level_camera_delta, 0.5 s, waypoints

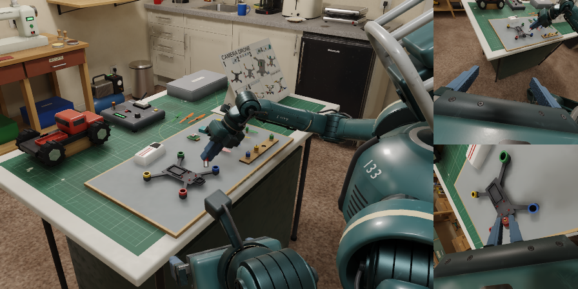R -23 571 957, -55 84 3, 73 46 50, 14. L 1 406 394, -27 58 76, 94 1 33, 110. Base. Camera 674, 0 48 87, 100 -1 0

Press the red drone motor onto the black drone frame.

R488506432545454524486 L500500500 B500500500
